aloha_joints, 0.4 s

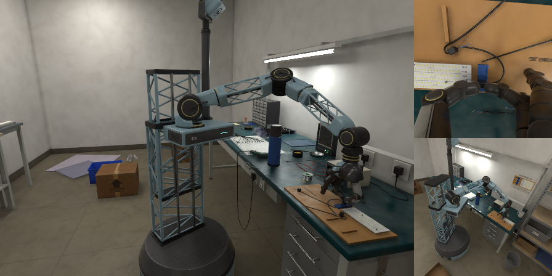R joints -57 72 -57 84 -114 -61 10, 763 312 43, 0 1 -100, -90 44 0, 6, tips 0 -17 159, 30 95 176, 0 12 160, -30 95 176. Torso joints 511. Base. Camera 1114 -715 548, -76 60 -25, 62 78 0
[-0.986, 1.264, -0.990, 1.463, -1.983, -1.062, 0.181, 0.04, 0.000, -0.017, 0.159, 0.030, 0.095, 0.176, 0.000, 0.012, 0.160, -0.030, 0.095, 0.176, 0.511, 0.000, 0.000, 0.000]

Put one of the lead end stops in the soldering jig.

[-0.987, 1.267, -0.989, 1.470, -1.978, -1.057, 0.191, 0.00, 0.000, -0.008, 0.153, 0.030, 0.095, 0.176, 0.000, -0.003, 0.152, -0.030, 0.095, 0.176, 0.511, 0.000, 0.000, 0.000]
